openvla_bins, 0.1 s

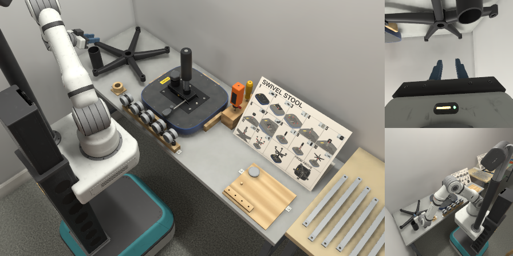R -473 -435 1685, 60 -26 76, -74 -53 41, 32. Base. Camera 1965, 0 -62 -79

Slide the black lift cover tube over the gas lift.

115 140 138 128 126 125 156 128 128 128
